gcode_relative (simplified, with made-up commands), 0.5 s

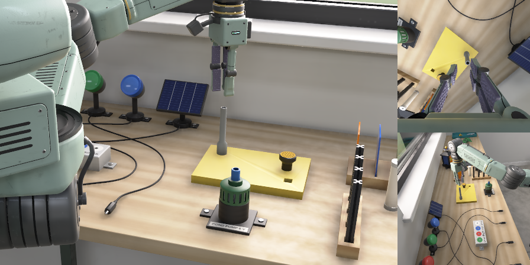R 758 279 184, 0 -1 -100, 28 96 -1, 28. Base. Camera 16 -612 576, 55 73 -40, 80 -60 2

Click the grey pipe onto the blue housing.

G91 G1 X5.4 Y7.1 Z-20.6
